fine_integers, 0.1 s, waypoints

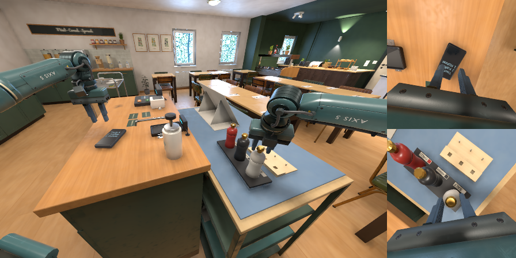R 527 -141 1012, 34 -6 -94, -16 -99 1, 38. L 504 500 1074, 1 -1 -100, -41 91 -1, 34. Base. Camera 117 19 1309, 84 18 -51, 21 -98 0
52703,-14103,101181,30510,-2371,5467,3772,50431,49969,107377,-6532,30664,-176,3372,0,0,0

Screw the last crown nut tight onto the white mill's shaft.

52687,-14135,101160,30741,-2360,4096,3772,50429,49933,107297,-6594,30638,-176,3372,-2,20,4
